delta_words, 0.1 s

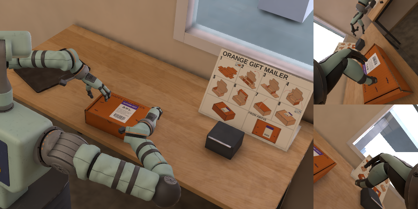R 72 1154 1260, 30 77 57, 36 -64 68, 28, tips 13 11 104, 13 68 105, 5 36 62. L -162 1169 1388, 18 98 10, -93 14 33, 53, tips 13 -7 104, 17 -73 105, 4 -72 105. Base. Camera 1323, 4 65 76, 100 -6 0

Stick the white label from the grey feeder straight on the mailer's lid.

R right 1 down 1 tipaway 0 open 1t500500500i500500500m500500500 L left 46 up 14 away 15 tipnear 6 ccw 5 tipright 3 open 1t500500500i500500500m500500500 B500500500
